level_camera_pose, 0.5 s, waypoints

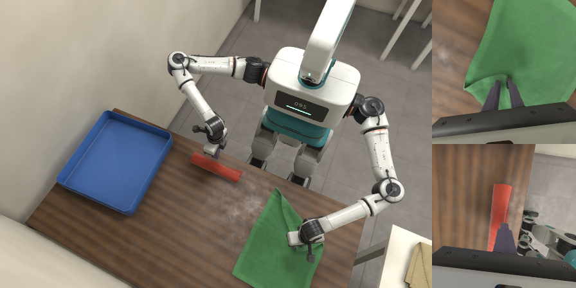R -26 1273 642, 1 100 0, 46 -1 89, 0. L 311 1351 261, 0 100 0, -99 0 -12, 22. Base. Camera 1371, -2 87 48, 100 2 0
R494818410501600500546499589000 L578838315500600500401500488022 B500500500

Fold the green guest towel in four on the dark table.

L580838315500600500401500488006
